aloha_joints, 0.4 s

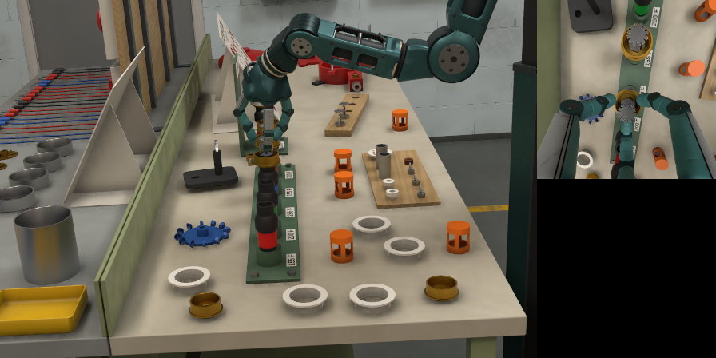R joints 42 12 95 -23 -61 -164, 377 -360 171, -5 -24 -97, -52 84 -18, 36, tips 0 -27 152, 23 13 153, -23 13 152. Torso joints 811. Base. Camera 1244 934 668, -52 -78 -35, -81 58 -7
[0.735, 0.212, 1.654, -0.396, -1.062, -2.863, 0.25, 0.000, -0.027, 0.152, 0.023, 0.013, 0.153, -0.023, 0.013, 0.152, 0.811, 0.000, 0.000, 0.000]

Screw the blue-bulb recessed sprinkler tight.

[0.822, 0.284, 1.628, -0.181, -1.192, -2.942, 0.25, 0.000, -0.027, 0.152, 0.023, 0.013, 0.153, -0.023, 0.013, 0.152, 0.811, 0.000, 0.000, 0.000]
